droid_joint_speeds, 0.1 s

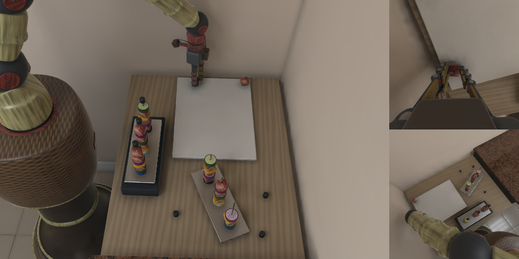R joints -25 25 60 56 0 39 49, 596 263 38, 1 1 -100, -41 -91 -1, 29. Torso joints 355. Base. Camera 439 -770 1138, 9 58 -81, 99 -13 1

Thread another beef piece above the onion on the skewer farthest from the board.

[0.14, -0.35, 0.15, 0.10, 0.01, 0.10, -0.15, 0.79, -0.008, 0.000, 0.000, 0.00]
